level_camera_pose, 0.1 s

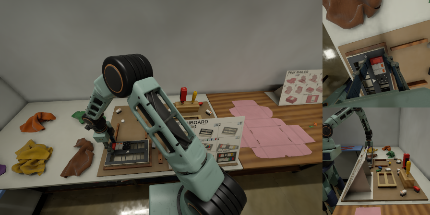R -303 694 343, 0 100 0, -7 0 100, 53. Base. Camera 780, 0 73 69, 100 0 0
R424674336500600500493500600053 B500500500

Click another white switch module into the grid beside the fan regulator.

R428669339500600500499500600053
